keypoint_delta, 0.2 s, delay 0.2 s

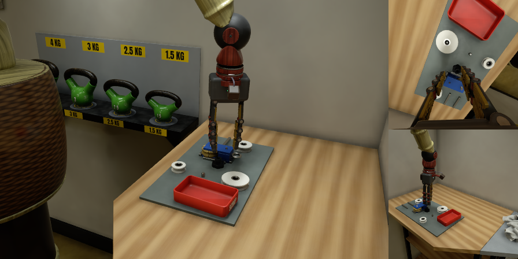R 87 367 788, 0 100 7, -100 1 -8, 44. Base. Camera 1303, 1 39 92, 100 -2 0

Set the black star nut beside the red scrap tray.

R482505498502500486505499521 B500500500
